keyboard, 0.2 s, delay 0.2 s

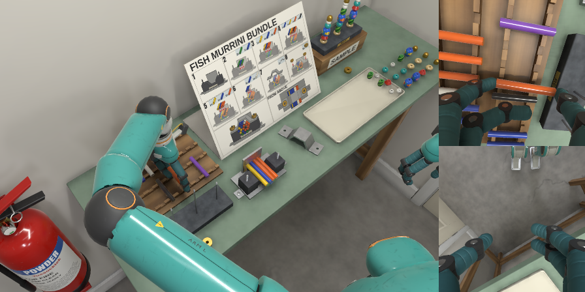R 470 767 448, 0 100 0, -99 0 -11, 50, tips 0 -34 146, 12 33 147, -12 33 147. L -133 868 514, 5 100 -6, 71 -7 -70, 54, tips 0 65 147, 12 -27 147, -12 15 123. Base. Camera 933, 0 82 57, 100 0 0

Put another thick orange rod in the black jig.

L> d31 r4 w6 q19 j1 x15
